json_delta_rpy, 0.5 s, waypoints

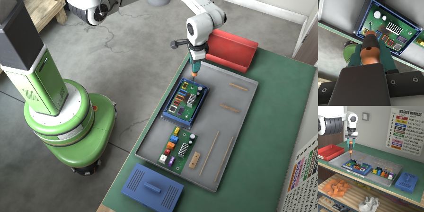R 723 39 201, 2 1 -100, 44 -90 0, 31. Base. Camera 770 -751 1187, -13 49 -86, 97 24 -1

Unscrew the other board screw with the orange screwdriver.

{"arm": {"position": {"x": 4.8, "y": -2.9, "z": 0.0}, "rotation": {"roll": 0.0, "pitch": 0.1, "yaw": 58.9}, "grip": 0.00}, "base": {"forward": 0.2, "left": -0.2, "turn_left": 0.0}}
